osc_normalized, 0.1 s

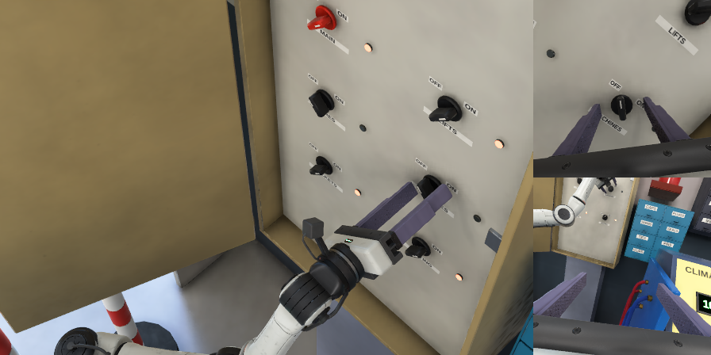R 333 -334 1062, 62 78 -7, 79 -61 10, 128. L 647 378 1421, 71 71 0, 49 -49 72, 78. Camera 484 -354 2608, -6 54 -84, 100 4 -5

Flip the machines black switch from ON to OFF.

[0.000, 0.000, 0.000, 0.000, 0.000, 0.000, -1.00, -0.055, -0.052, -0.003, 0.000, 0.000, 0.000, -0.69]
